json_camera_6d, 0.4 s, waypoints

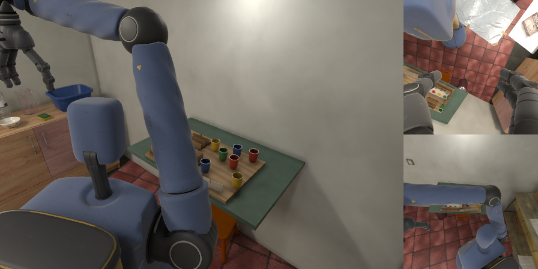R -577 -174 780, -2 87 49, -97 -13 19, 126, tips 0 -76 177, 15 73 178, -15 73 178. Camera 803, 2 -87 -49
{"arm": {"position": [-0.577, -0.174, 0.780], "rotation": [-0.230, 0.475, -0.849, -0.973, -0.131, 0.190], "gripper": 0.126, "thumb": [0.000, -0.076, 0.177], "index": [0.015, 0.073, 0.178], "middle": [-0.015, 0.073, 0.178]}}

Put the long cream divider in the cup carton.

{"arm": {"position": [-0.578, -0.174, 0.779], "rotation": [-0.228, 0.475, -0.850, -0.973, -0.129, 0.189], "gripper": 0.098, "thumb": [0.000, -0.065, 0.177], "index": [0.015, 0.054, 0.178], "middle": [-0.015, 0.054, 0.178]}}
